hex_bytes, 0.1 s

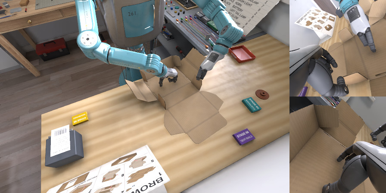R 110 613 487, 1 100 0, 95 -1 32, 48, tips 16 3 124, 16 87 125, 6 44 73. L 267 540 462, -5 100 -5, 64 7 77, 17, tips 17 -25 106, 17 -69 108, 6 -44 74. Base. Camera 1369, -4 84 54, 100 4 0

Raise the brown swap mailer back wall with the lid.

80080080080080080085E800800800800800800800800800800800800800800800D2B800800800800800800800800800800800800
